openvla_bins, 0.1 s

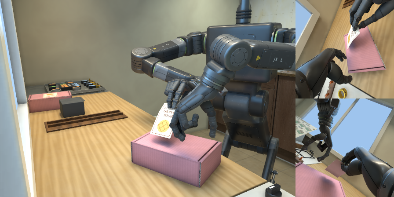R 80 24 739, -50 71 -50, -36 -69 -62, 0, tips 15 42 123, 23 53 124, 6 51 124, -10 43 56, -22 42 51. L 128 92 617, 19 96 19, 94 -12 -32, 62, tips 15 -8 124, 24 -86 126, 6 -85 125, -10 -40 66, -21 -39 60. Base. Camera 1223, -3 -97 -24

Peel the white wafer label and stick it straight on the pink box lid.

131 137 128 128 127 128 1 128 128 128 128 128 128 128 128 128 128 128 128 128 128 128 128 128 128 128 128 128 164 128 128 128 128 128 128 128 128 128 128 128 128 128 128 128 128 128 128
